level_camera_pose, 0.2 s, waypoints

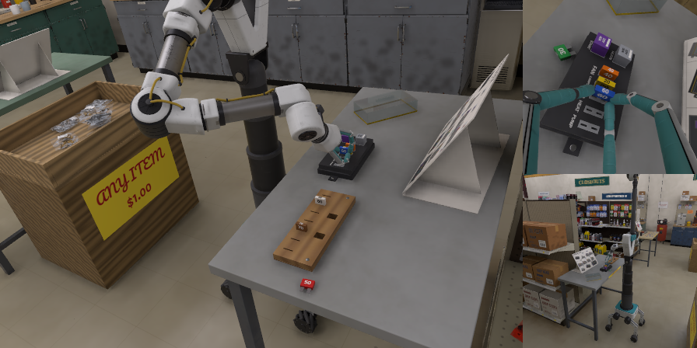R 158 692 1099, 43 70 58, 80 0 -60, 18, tips 0 -30 200, 3 6 202, -8 4 200. Base. Camera 1636, -8 55 83, 99 15 0
R539673525543570558580500440018t500500500i500500500m500500500 B500500500

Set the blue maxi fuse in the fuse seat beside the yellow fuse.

R539675525543570557580500440003t500518496i493478493m502500499
